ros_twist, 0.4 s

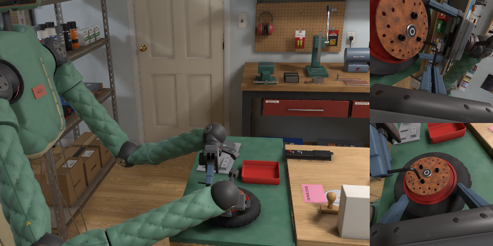R 819 -209 64, 7 75 -65, 100 -9 0, 110. L 754 -160 121, -8 -87 -49, -3 -49 87, 4. Base. Camera 798 -1341 809, -9 93 -37, 100 8 -4

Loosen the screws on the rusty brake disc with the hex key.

right_twist: {linear: {x: 0.000, y: 0.000, z: 0.000}, angular: {x: 0.00, y: 0.00, z: 0.00}}
right_gripper: {position: 0.110}
left_twist: {linear: {x: 0.000, y: -0.002, z: -0.004}, angular: {x: 0.00, y: 0.00, z: 0.00}}
left_gripper: {position: 0.000}
cmd_vel: {linear: {x: 0.000, y: 0.000}, angular: {z: 0.000}}
